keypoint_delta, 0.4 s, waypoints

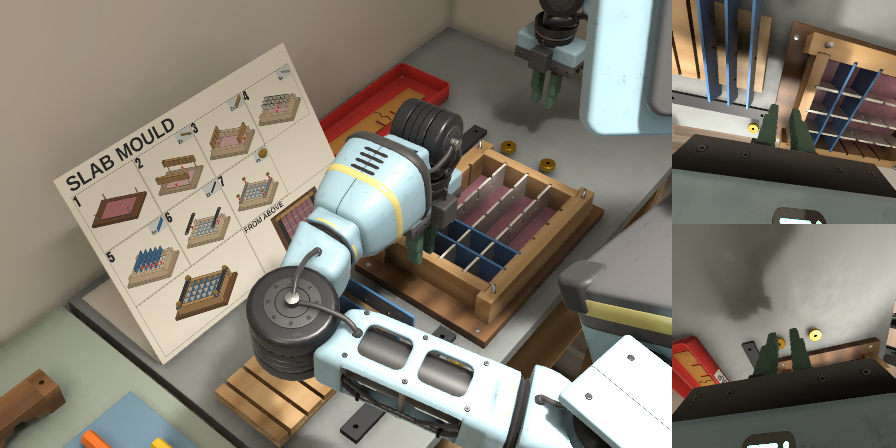R 338 873 1193, 1 100 -1, 74 -1 -68, 17. L 98 858 820, 1 100 -1, 65 0 76, 17. Base. Camera 971, -2 70 71, 100 2 0

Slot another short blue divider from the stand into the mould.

R500500500 L412507433499500501499500500 B500500500
